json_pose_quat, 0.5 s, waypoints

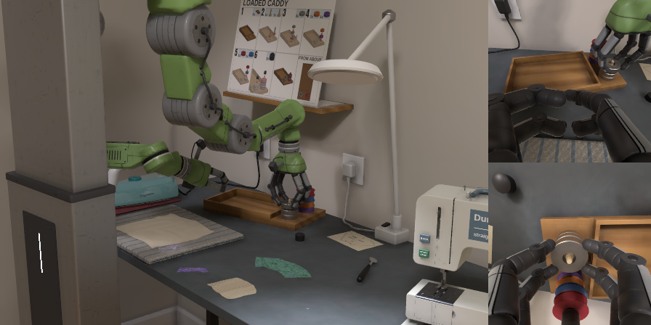R 568 -90 71, 4 0 -100, -14 99 -1, 33, tips 19 -25 146, 18 24 146, -18 23 145, -18 -23 145. L 428 39 129, 90 -8 -44, -9 -100 0, 0, tips 0 0 146, 18 -11 108, -18 -11 108, -18 11 108. Base. Camera -906 -1354 665, 69 68 -24, 70 -71 0
{"right": {"position": [0.568, -0.090, 0.071], "rotation": [0.019, -0.070, 0.997, -0.001], "gripper": 0.033, "thumb": [0.019, -0.025, 0.146], "index": [0.018, 0.024, 0.146], "middle": [-0.018, 0.023, 0.145], "ring": [-0.018, -0.023, 0.145]}, "left": {"position": [0.428, 0.039, 0.129], "rotation": [0.023, 0.847, -0.037, 0.529], "gripper": 0.000, "thumb": [0.000, 0.000, 0.146], "index": [0.018, -0.011, 0.108], "middle": [-0.018, -0.011, 0.108], "ring": [-0.018, 0.011, 0.108]}, "base": [0.000, 0.000, 0.000]}

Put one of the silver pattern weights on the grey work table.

{"right": {"position": [0.568, -0.089, 0.099], "rotation": [0.020, -0.070, 0.997, -0.002], "gripper": 0.017, "thumb": [0.018, -0.012, 0.142], "index": [0.018, 0.005, 0.140], "middle": [-0.018, 0.008, 0.141], "ring": [-0.018, -0.008, 0.141]}, "left": {"position": [0.428, 0.040, 0.129], "middle": [-0.018, -0.011, 0.109], "ring": [-0.018, 0.011, 0.109]}}
